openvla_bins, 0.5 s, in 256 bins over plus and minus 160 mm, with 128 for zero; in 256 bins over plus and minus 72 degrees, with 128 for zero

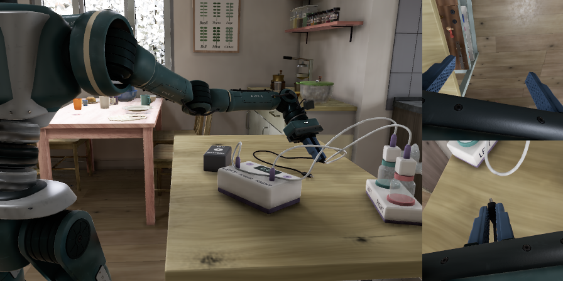R 316 48 1083, 39 83 -40, -83 13 -55, 12. L -315 -174 1204, -1 97 24, -98 -6 19, 110. Base. Camera 374, 1 -97 -24

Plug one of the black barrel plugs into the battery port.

98 111 90 143 128 139 0 128 128 128 128 128 128 255 128 128 128
